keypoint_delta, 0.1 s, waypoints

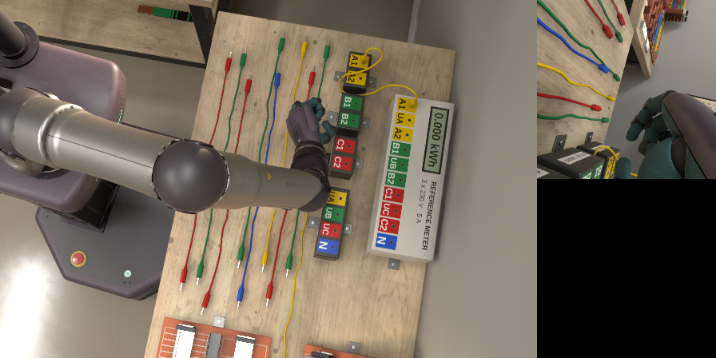R 93 1334 403, 59 61 53, -68 4 73, 10, tips 18 29 106, 18 65 108, 6 43 74, -10 40 66, -22 39 60. Base. Camera 1435, -1 98 20, 100 2 0

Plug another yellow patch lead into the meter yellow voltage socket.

R483475400423570465405570455t500500500i500500500m500500500r500500500l501500500 B500500500
